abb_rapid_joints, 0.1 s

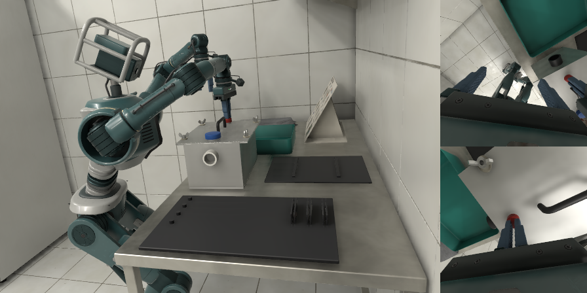R joints 119 -10 -96 63 -60 93 102, 417 129 207, 1 1 -100, -48 -88 -1, 7. L joints 158 64 -119 106 -54 114 -108, 325 329 303, 0 0 -100, 49 -87 0, 110. Torso joints 267. Base. Camera 430 -1223 464, -4 96 -27, 99 1 -10
T_ROB_R: MoveAbsJ [118.9,-10.3,-95.6,63.5,-59.9,92.7,101.7], vmax, fine, tool0;
T_ROB_R: g_MoveTo 6.7;
T_ROB_L: MoveAbsJ [157.6,64.0,-119.5,106.1,-53.8,113.6,-108.1], vmax, fine, tool0;
T_ROB_L: g_MoveTo 110.0;
Set_torso [267.1];
Set_base [0.0,0.0,0.0];

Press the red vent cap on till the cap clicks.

T_ROB_R: MoveAbsJ [118.0,-10.8,-96.3,63.3,-60.0,92.6,101.4], vmax, fine, tool0;
T_ROB_R: g_MoveTo 8.4;
T_ROB_L: MoveAbsJ [157.4,63.7,-119.5,105.6,-53.8,113.7,-108.4], vmax, fine, tool0;
Set_torso [265.4];
Set_base [-0.1,0.0,0.0];
